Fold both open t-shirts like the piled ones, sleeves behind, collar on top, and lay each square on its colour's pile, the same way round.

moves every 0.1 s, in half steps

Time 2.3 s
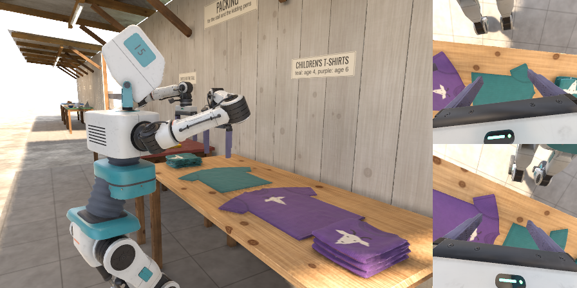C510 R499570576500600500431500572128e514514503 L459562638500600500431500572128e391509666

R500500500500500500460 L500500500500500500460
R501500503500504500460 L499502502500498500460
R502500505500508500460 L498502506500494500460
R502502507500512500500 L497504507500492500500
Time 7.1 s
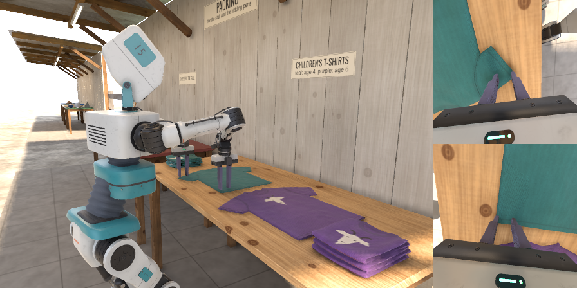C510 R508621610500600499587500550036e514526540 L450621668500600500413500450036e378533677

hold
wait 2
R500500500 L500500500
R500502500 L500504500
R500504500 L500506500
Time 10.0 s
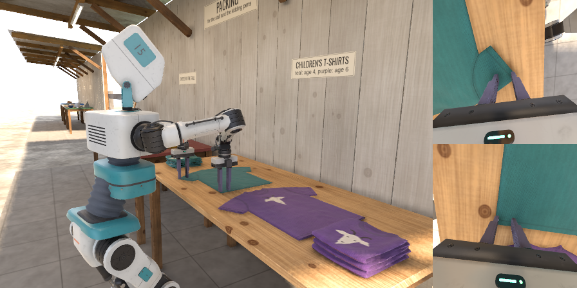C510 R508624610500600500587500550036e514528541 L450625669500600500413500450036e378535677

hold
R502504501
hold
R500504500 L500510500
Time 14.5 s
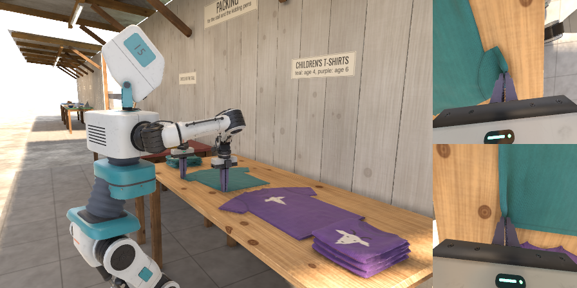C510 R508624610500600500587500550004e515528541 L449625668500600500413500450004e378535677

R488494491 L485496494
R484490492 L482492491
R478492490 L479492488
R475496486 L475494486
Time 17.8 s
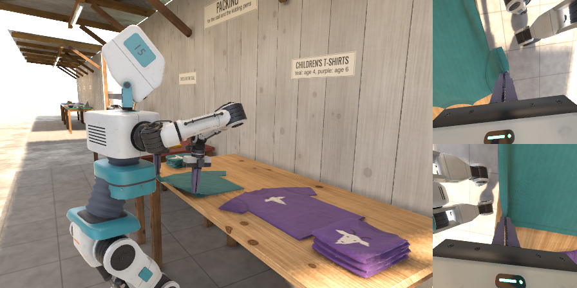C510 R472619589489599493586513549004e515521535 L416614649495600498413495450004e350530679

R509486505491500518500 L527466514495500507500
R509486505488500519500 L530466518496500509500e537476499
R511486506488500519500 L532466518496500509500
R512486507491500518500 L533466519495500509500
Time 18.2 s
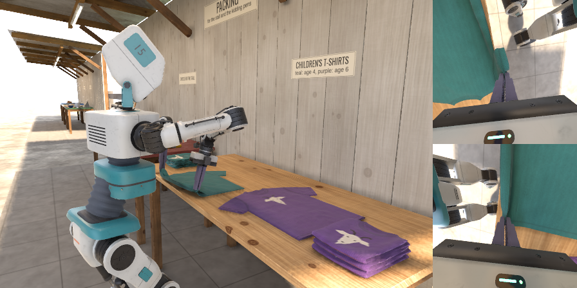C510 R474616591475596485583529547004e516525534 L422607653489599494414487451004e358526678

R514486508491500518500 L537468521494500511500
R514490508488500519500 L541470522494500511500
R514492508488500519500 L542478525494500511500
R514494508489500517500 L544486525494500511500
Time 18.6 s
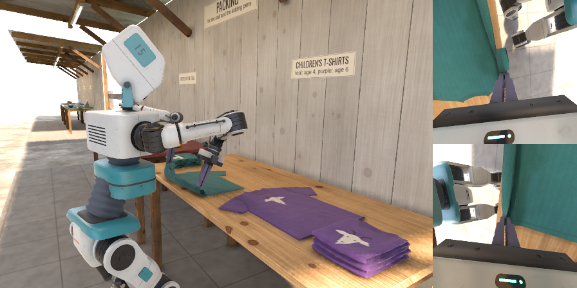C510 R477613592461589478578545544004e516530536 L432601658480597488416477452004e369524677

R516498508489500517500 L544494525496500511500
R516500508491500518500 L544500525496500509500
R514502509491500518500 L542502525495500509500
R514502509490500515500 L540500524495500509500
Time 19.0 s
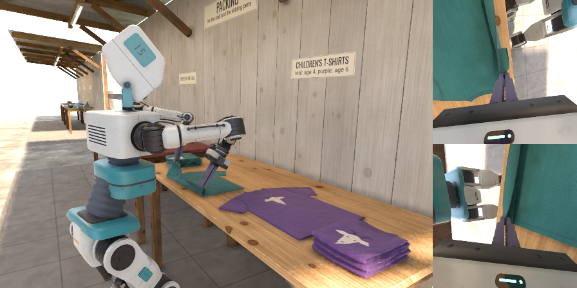C510 R481613594449581471571559540004e515535541 L441600664473595484418468453004e383526675

R514502508491500514500 L537500521497500507500
R513502505493500512500 L532500517498500506500
R509500504495500509500 L523500513498500506500
R505500504496500505500 L517500511
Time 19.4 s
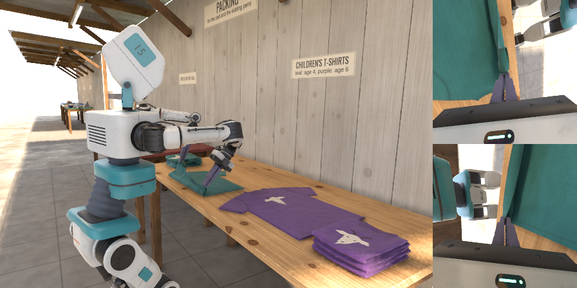C510 R483613596443575467565566536004e514540546 L447600667468593481419463454004e394528671

R501500503499498504500
L503500503
hold
L500500500
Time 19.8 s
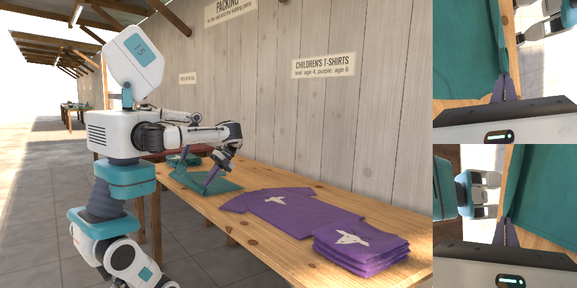C510 R483613596442574466564567537004e513541547 L448600668468593482419463454004e396529670

L500500500499500502500
L500500500
hold
hold
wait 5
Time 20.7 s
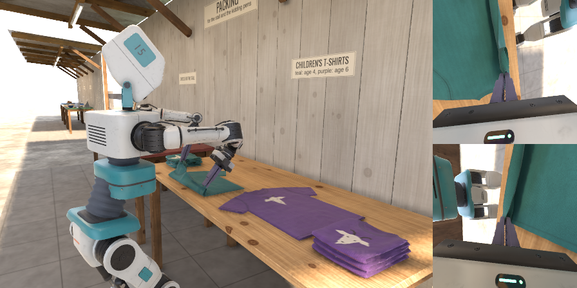C510 R483613596442574466564567537004e513541547 L448600668468593482420463454004e396529670

hold
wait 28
R502502501 L506504502
R504502501499500502500 L512508507
R504504501496500505500 L518512509
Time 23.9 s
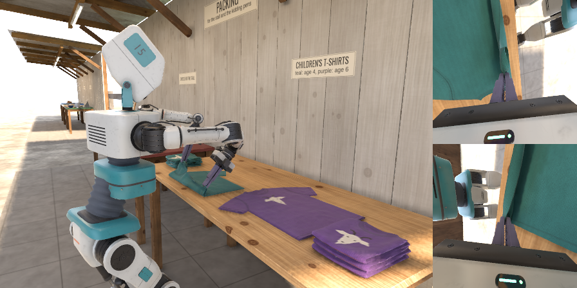C510 R484614596441573466564568536004e513541548 L450601669468593481420463454004e398530669

R505506504495502507500 L523516513
R506506502497500507500 L527520514501502498500
R506508502497500507500 L528522515
R505508504497500507500 L528524515
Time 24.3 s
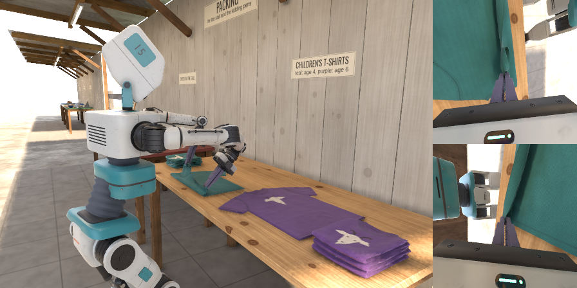C510 R485615597437569464560572534004e511545551 L456606672468593481419463454004e405534665

R505508504496500505500 L527526514
R506508502496500505500 L525526514503500499500
R504510501497500507500 L523526513
R504512501495500507500 L523530513
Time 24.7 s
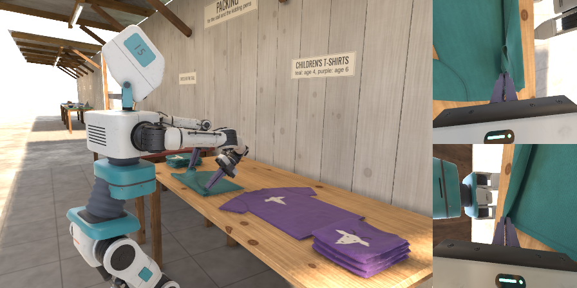C510 R486617597434565462556576532004e509549554 L461612675468593482419464454004e413539658

R506510502496500505500 L523532513501500496500
R504508501498500506500 L517528511503500497500
R500508500499500504500 L514524509503500497500e537532452
R500508500497500503500 L509518504e538530446
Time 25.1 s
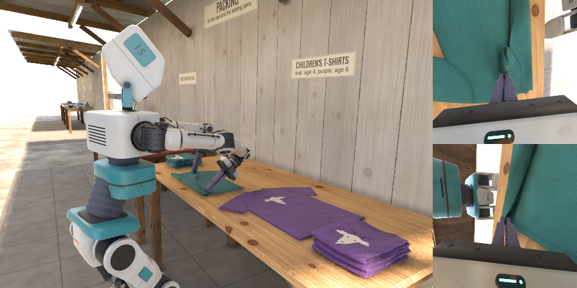C510 R487619597431562461554579530004e506552558 L465618677471594483418466454004e421546649

R502506501 L504510500e520514471
Le505504491
hold
L500500500
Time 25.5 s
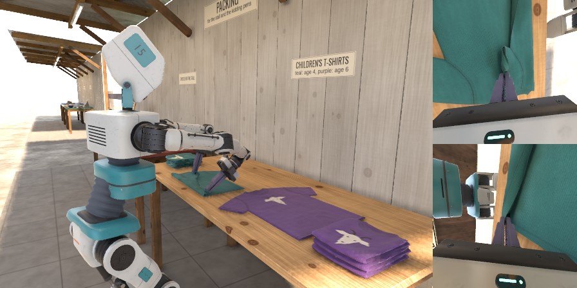C510 R487620598431561461553579530004e505554559 L465618677471594484418466453004e424549645

hold
hold
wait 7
R500502500499500502520 L500500500500500500526
hold
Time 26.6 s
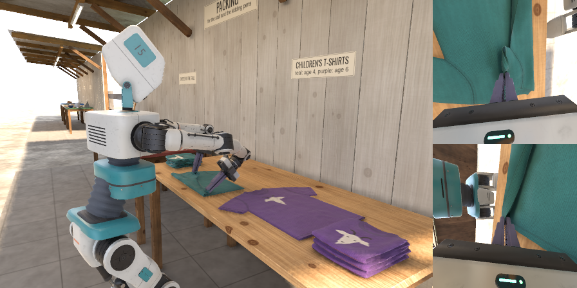C510 R487620598431561461553580530004e505554559 L465618677471594484418466453004e424549645

R500500500
hold
hold
hold
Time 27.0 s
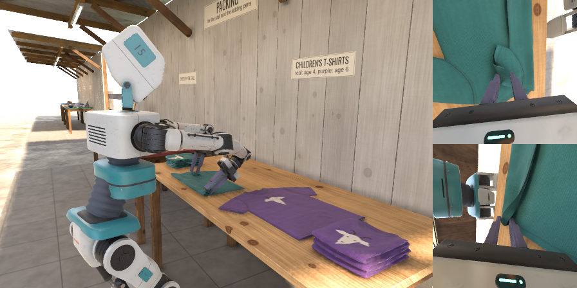C510 R487620598431560461553580529024e505554560 L465618677471594484418466453030e424549645

hold
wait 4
R502500501501500498500 L501500503e494494511
R505498504 L505500504501500498500e481486527
R509496505503500497500 L507498505502500494500e477482538
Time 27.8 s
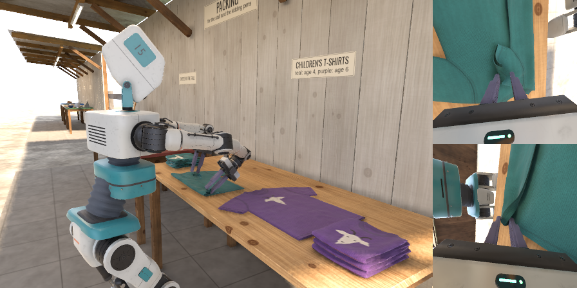C510 R488619598431561461553579530024e505554560 L466618678472595484418468453030e422547648

R511496506504498495500 L509498505502500494500e479482528
R516494508505498491500 L512498507503500493500
R517494511506500489500 L514498508505500491500
R519490512507500488500 L515494510505500491500
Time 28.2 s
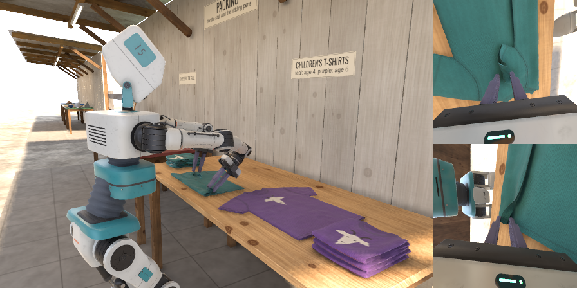C510 R491618600436567463558574534024e505551559 L468618679477597488416474452030e418543654

R520488510508500484500 L514492509504498491500
R518488509511500483500 L515494506504500489500
R517488511511500483500e515460478 L512492507506500489500
R517486511512500481500 L512488507505500491500
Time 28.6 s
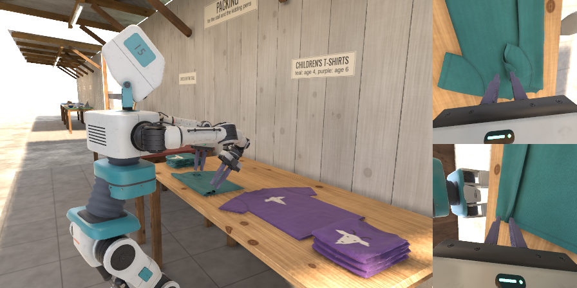C510 R495615602446578469568562539024e509543555 L471616681485598491415482451030e413540658

R518484509512500479500 L512488507504500491500e485492516
R516482508513500477500 L512486507504500491500e481494516
R515480510514500475500 L511480506505500491500
R516480508514500473500 L509476505505500491500
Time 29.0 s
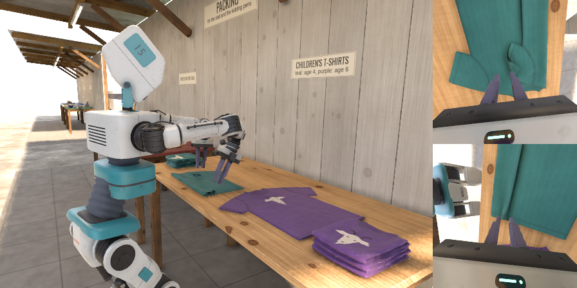C510 R499611605462590478577544545024e512534549 L474612682491600495414490451030e410537661

R516478508518502470500 L509476505503500493500
R514476509518500470500 L509476505503500493500
R512476507518500470500e502448467 L509474504505500493500
R511478506518500470500 L507474505505500493500
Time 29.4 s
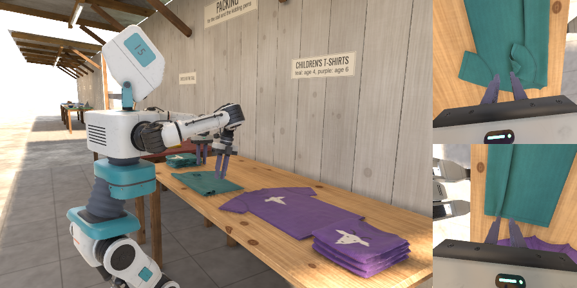C510 R502606606484598491585518549024e514523540 L476607683497600498413496450030e407533663

R509480505514500473500 L503476503502500494500
R507484505512500481500 L504482501501500496500
R505488504510500485500 L504486501501500496500
R504494501506500489500 L502492501
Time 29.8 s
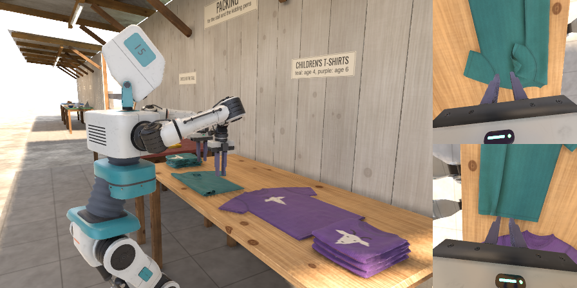C510 R503603607499600500586501550024e513516535 L477603684500600500413500450030e404530665

hold
L500500500500500500500
hold
L500500500
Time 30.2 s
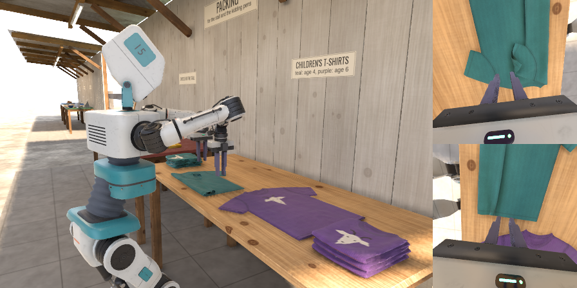C510 R503603607500600500587500550024e513516535 L477602684500600500413500450030e404530665

B503500494
B511500480
R503500499 L503502499 B520499463
L505502498 B527499449
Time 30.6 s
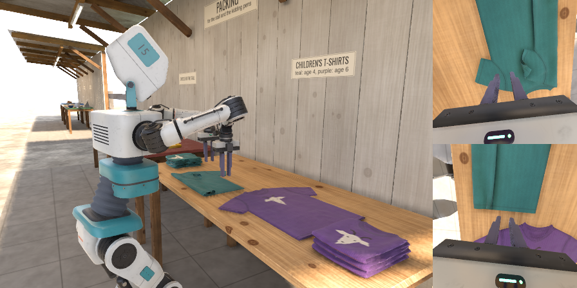C510 R512603602500600500590500543024e515516531 L492603681500600500409500458030e414530667

B530499443
R501500498 B529499446
B523499456
R498500499 B514499472
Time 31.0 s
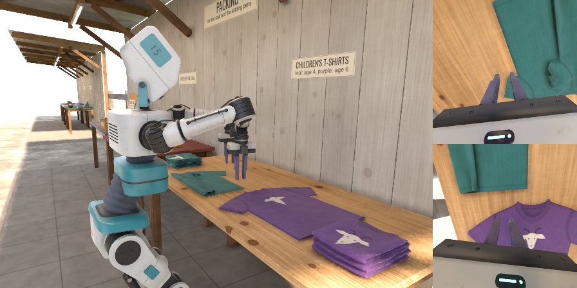C510 R528603590499600500596501529024e520516519 L520603671500600500404500472030e443530669

hold
R497498503 L497498503
L497500503
hold
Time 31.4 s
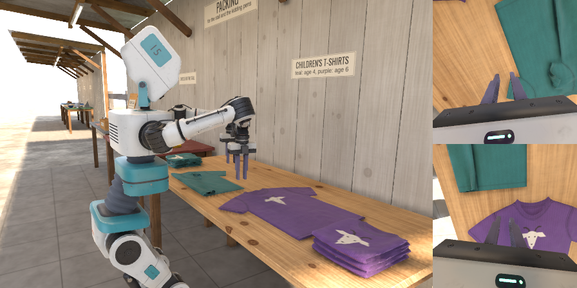C510 R528603590500600500596500528024e521516518 L520603671500600500404500472030e445530669

hold
hold
hold
R500500511500498500506 L496500509500498500500
R500502522500496500500 L492502521500496500500
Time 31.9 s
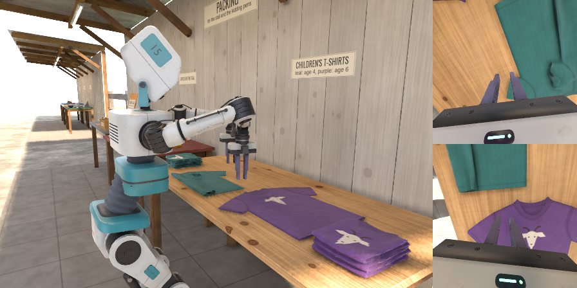C510 R528603591500600500596500529024e521516518 L520603671500600500404500472030e445530670

R501504532500494500500 L487504534500494500500
R504504540500492500500 L484506541500492500500
R504508546500492500500 L482508547500492500500
R502512550501492498500 L482512549500490500500
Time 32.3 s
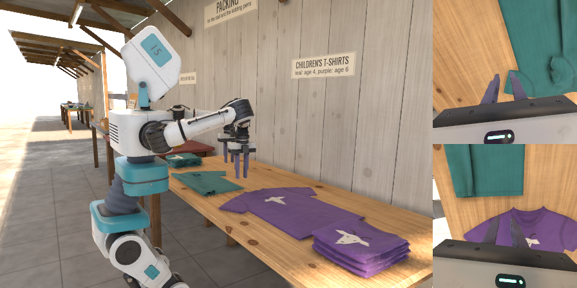C510 R529604599499600500594501534030e520518527 L517604680500600500406500467030e442531673

R502516550501490498500 L482516549500490500500
R504520546500490500500 L482518547500490500500
R503522544500492500500 L484522543500492500500
R501524541501492498500 L485524539502492501500
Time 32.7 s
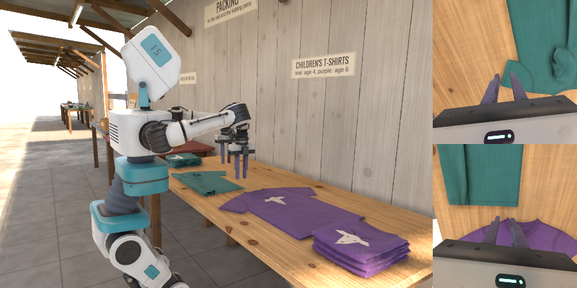C510 R529608610499600499592501540030e519522538 L513608690500600499408500460030e439534677

R501526537501492498500 L488526536502492501500
R502528533502492501500 L490528532500492500500
R501530530502492501500 L489530528500492500500
R501532526501494498500 L492530527500492500500
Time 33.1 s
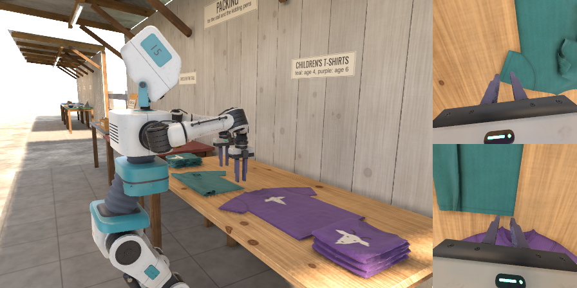C510 R529615617499600500589501546030e517528546 L510614698500600500411500454030e438537678

R500532522501494498500 L494534521500494500500
R500534517 L496534516500496500500
R500528511500496500500 L496530509
R502520507 L498522506503498499500
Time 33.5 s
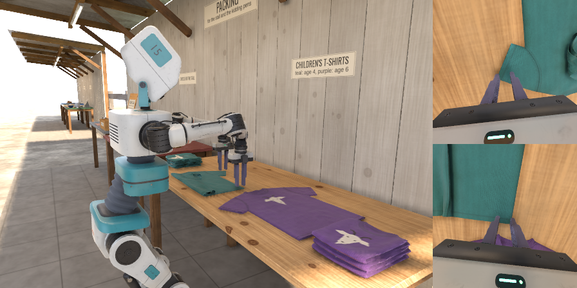C510 R529621621500600500587500549030e516533551 L509621701500600499413499451030e439542677

R500512504 L499512504
L499504502500498500500
hold
hold
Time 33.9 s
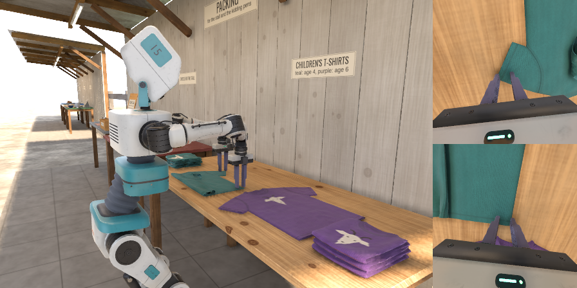C510 R529623622500600500587500550030e515534551 L509623702500600500413500450030e439542677

hold
R498504499 L500504500
R497510497 L498510499
R495512496 L498512499
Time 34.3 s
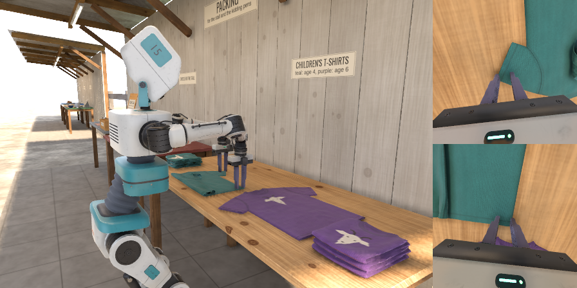C510 R529624621500600500587500550030e515534551 L508624702500600500413500450030e439543677

R494512498 L498512499
R496510499 L498512499
L498514499
L498512499
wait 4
L498510499
hold
hold
hold
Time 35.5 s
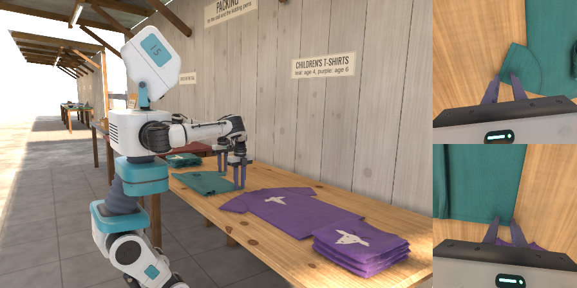C510 R529625621500600500587500549030e516535551 L508625702501600500413501450030e438543677

R498508499500500500492 L498510499499500502492
hold
R498510499 L498512499
hold
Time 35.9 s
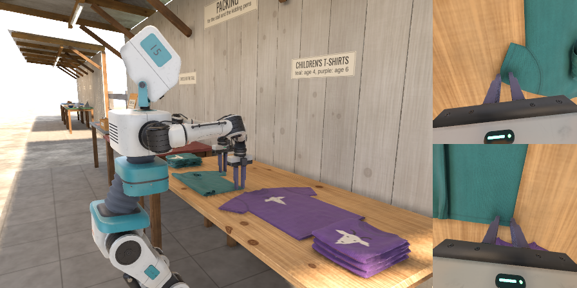C510 R528625621500600500587500549025e516535551 L508625702500600500413500450022e439543677

L498510499500502500492
R500508500500500500492
L500512500499500502494
R502508501500500500494
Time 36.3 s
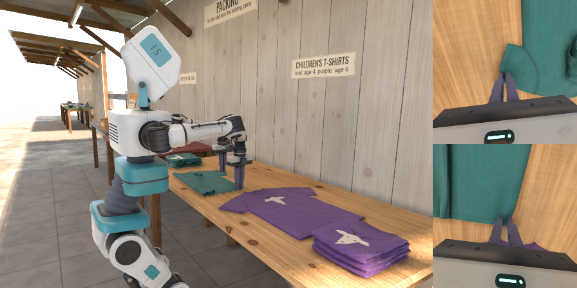C510 R528625621500600500587500549008e516535551 L508625701500600500413500450008e439543677

L500512500500500500497
R502510501500498500497
L499512502499500502497
hold
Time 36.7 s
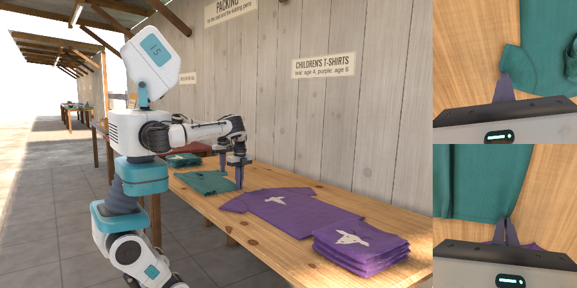C510 R528625621500600500587500550005e516535551 L508625701500600500413500450000e439543677

hold
R503508499500500500497
hold
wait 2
R502510501
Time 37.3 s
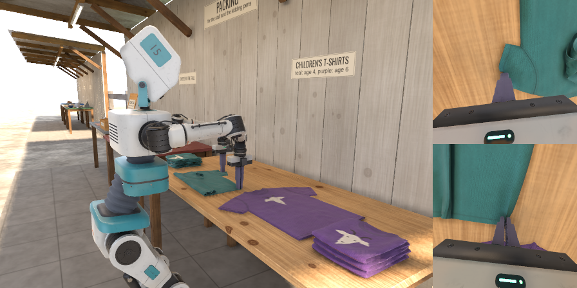C510 R528625621500600501587500550004e516535550 L508625701500600500413500450000e439544677

L498510499
hold
L499512502
R503508499
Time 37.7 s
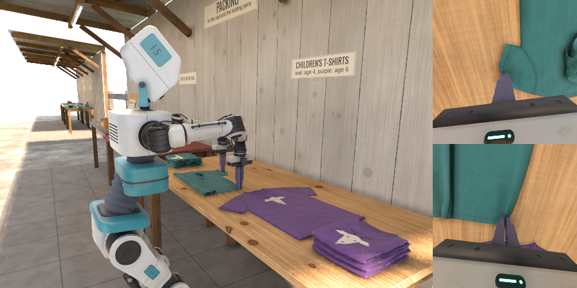C510 R528625621500600501587500550004e516535551 L508625701500600500413500450000e439544677

hold
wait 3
L500504500500500500540
L499506502
L499504502
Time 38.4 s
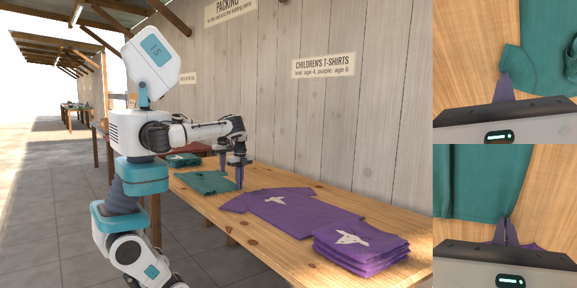C510 R528625621500600500587500550004e516535550 L508625701500600500413500450000e439543677

L499500502
L501496503
L504492501
L504490501
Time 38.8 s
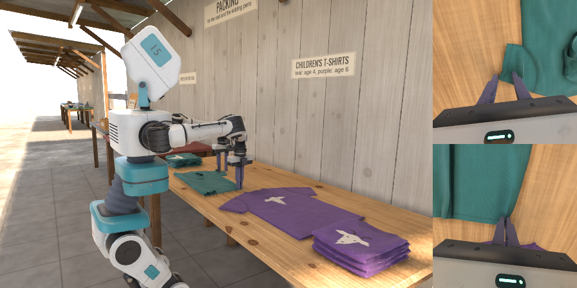C510 R528625621500600500587500550004e516535550 L508624702500600500413500450040e439543677

L502490501502500501500
L502492501
L501496503
hold
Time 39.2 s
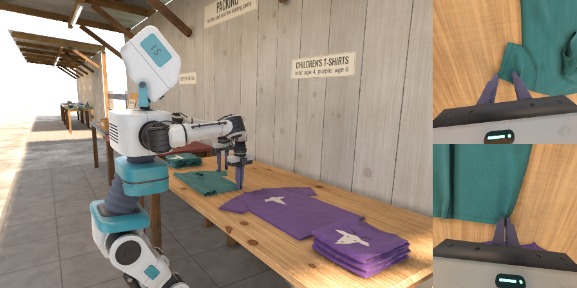C510 R528625621500600500587500550004e516535550 L509622702500600501413500450040e439542677

hold
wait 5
L499506497
L496514494
L494518493
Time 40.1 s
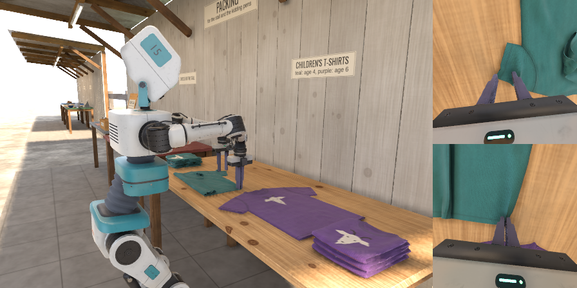C510 R528625621500600500587500550004e516535550 L508623701500600501413500450040e438542678

L492518493
L493514495
L497512497
hold
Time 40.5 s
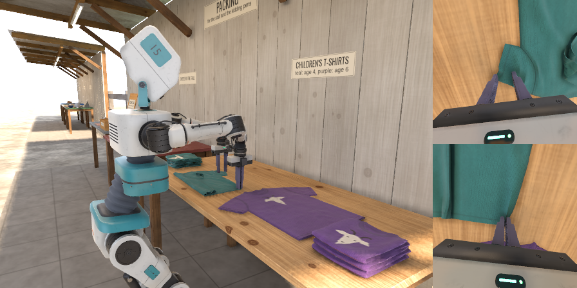C510 R528625621500600501587500550004e516535550 L507625700501600501413501450040e437542679

hold
hold
L498510499
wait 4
L499508497
hold
L498510499
hold
hold
L498510499499500502492
hold
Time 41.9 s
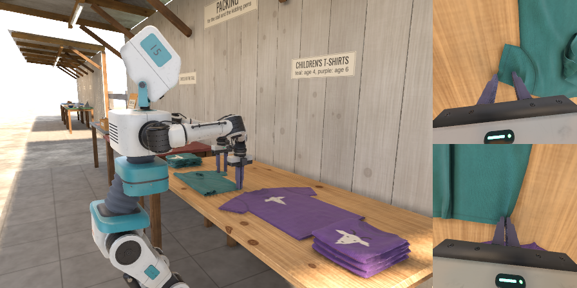C510 R528625621500600501587500550004e516535550 L507625700500600501413501450040e437542679

hold
hold
L500508500500500500492
hold
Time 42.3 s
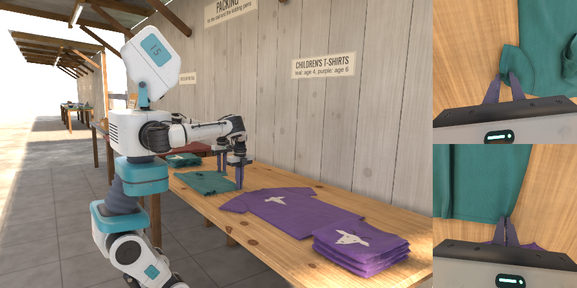C510 R528625621500600501587500550004e516535550 L507625700500600501413501450025e437542679

L500510500499500502492
hold
L500508500500502500493
hold
